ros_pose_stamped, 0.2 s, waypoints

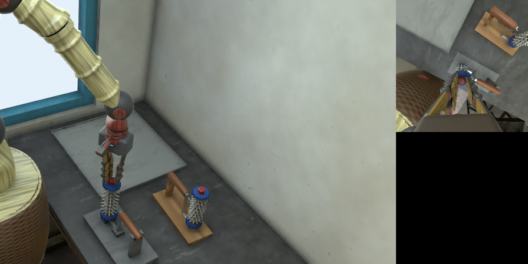R 363 -156 229, 0 0 -100, 56 -83 0, 21. Base. Camera -174 -1085 1295, 53 58 -62, 81 -56 17
pose: {position: {x: 0.3625, y: -0.1556, z: 0.2288}, orientation: {x: -0.957, y: -0.292, z: 0.001, w: 0.002}}
gripper: {position: 0.0207}
base: {forward: 0.0000, left: 0.0000, turn_left: 0.000}

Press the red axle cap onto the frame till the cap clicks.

pose: {position: {x: 0.3620, y: -0.1548, z: 0.2263}, orientation: {x: -0.957, y: -0.292, z: 0.006, w: 0.004}}
gripper: {position: 0.0398}
base: {forward: -0.0001, left: 0.0000, turn_left: 0.000}
